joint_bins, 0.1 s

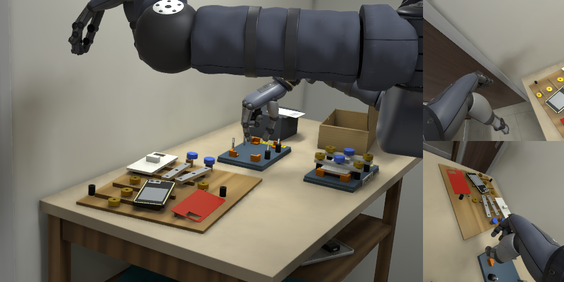R joints -6 44 24 98 69 -79 -43, 440 -470 99, 1 -1 -100, 85 53 0, 14, tips 15 26 124, 15 67 125, 7 43 74, -10 40 66, -21 39 60. L joints 86 13 -67 86 49 -97 62, 611 -4 358, 0 0 -100, -100 0 0, 96, tips 15 12 123, 21 -106 124, 4 -106 125, -13 -107 122, -28 -104 102. Torso joints 751. Base. Camera 72 1142 578, 28 -92 -29, -95 -30 6

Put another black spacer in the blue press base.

128 122 121 142 114 131 148 35 128 128 128 128 128 128 128 128 128 128 128 128 128 128 128 128 128 128 128 128 128 128 255 128 128 128 128 128 128 128 128 128 128 128 128 128 128 128 128 128 128 128
